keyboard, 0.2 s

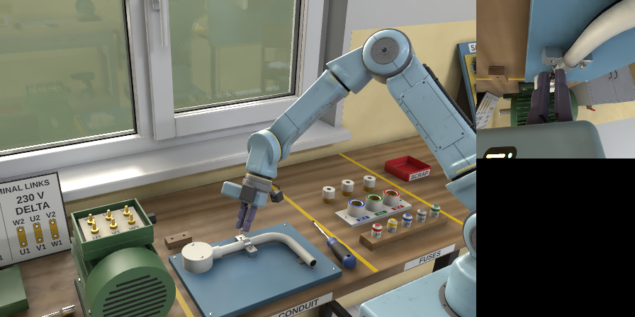R 22 589 892, -28 86 -42, 84 1 -54, 8. Base. Camera 651, 0 42 91, 100 -1 0

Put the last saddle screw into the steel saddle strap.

> f1 k1 l1 x2
